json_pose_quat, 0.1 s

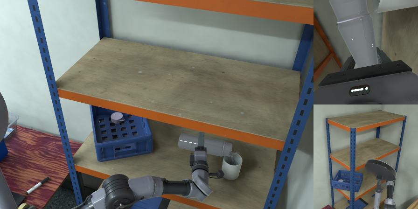R 780 149 125, 54 84 -3, 7 -8 -99, 67. Camera 162 -725 1150, 33 72 -62, 91 -42 0
{"arm": {"position": [0.780, 0.149, 0.125], "rotation": [0.659, -0.698, 0.164, -0.229], "gripper": 0.067}}

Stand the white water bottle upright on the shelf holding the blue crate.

{"arm": {"position": [0.779, 0.149, 0.110], "rotation": [0.631, -0.719, 0.129, -0.262], "gripper": 0.057}}
